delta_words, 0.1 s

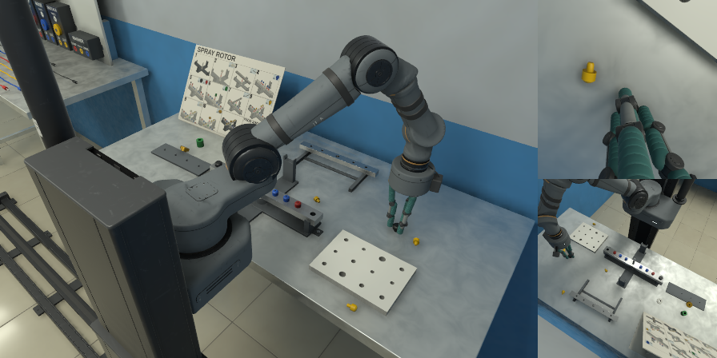R 343 753 776, 0 100 0, -82 0 -58, 24. Base. Camera 777, -1 61 79, 100 1 0

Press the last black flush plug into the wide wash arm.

R right 0 tipaway 0 close 13 B500500500
